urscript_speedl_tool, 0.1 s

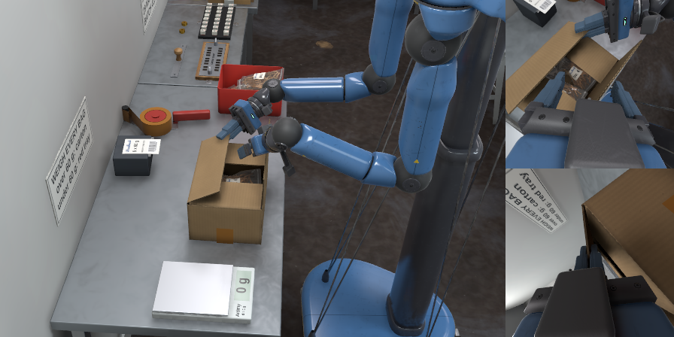R -64 1131 1486, -68 34 -65, 48 88 -4, 7. L 37 1075 1363, -30 72 62, 90 0 43, 90. Base. Camera 2112, 1 64 77, 100 -2 0

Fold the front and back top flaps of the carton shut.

speedl(in_tool([0.000, 0.000, 0.000, 0.00, 0.00, 0.00]), a=5) # right
rq_move(255) # right
speedl(in_tool([0.027, -0.090, 0.048, -0.02, 0.04, 0.03]), a=5) # left
rq_move(12) # left
set_base([0.000, 0.000, 0.00])
